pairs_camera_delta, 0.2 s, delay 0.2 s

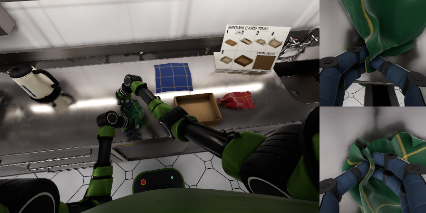R -216 -10 954, -3 49 87, 98 -16 12, 0, tips 0 -9 144, 12 5 146, -12 3 146. L -167 137 860, -1 39 92, 99 -13 7, 0, tips 0 4 142, 12 -6 145, -12 -5 147. Base. Camera 847, 0 -48 -88

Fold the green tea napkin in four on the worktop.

R: position x=+0 y=-1 z=-3 rotation rx=+0.0 ry=+0.2 rz=-0.7 thumb thumb_x=+0 thumb_y=+22 thumb_z=-12 index index_x=+0 index_y=-17 index_z=-9 middle middle_x=+0 middle_y=-18 middle_z=-10 | L: position x=+0 y=-2 z=-5 rotation rx=+0.5 ry=-0.5 rz=-0.9 thumb thumb_x=+0 thumb_y=-16 thumb_z=-9 index index_x=+0 index_y=+14 index_z=-7 middle middle_x=+0 middle_y=+20 middle_z=-10 | base forward=+0 left=+0 turn_left=+0.0
